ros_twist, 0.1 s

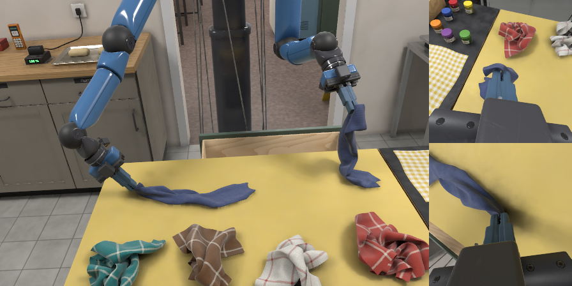R 591 -327 836, 0 57 -82, 26 -79 -55, 3. L 535 323 1022, 80 21 -56, 18 -98 -12, 3. Base. Camera 1493 -18 1547, -84 -4 -54, -1 100 -7

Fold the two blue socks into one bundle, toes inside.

right_twist: {linear: {x: 0.000, y: 0.000, z: 0.000}, angular: {x: 0.00, y: 0.00, z: 0.00}}
right_gripper: {position: 0.000}
left_twist: {linear: {x: -0.025, y: -0.085, z: -0.121}, angular: {x: 0.36, y: 0.19, z: -0.27}}
left_gripper: {position: 0.000}
cmd_vel: {linear: {x: 0.000, y: 0.000}, angular: {z: 0.00}}
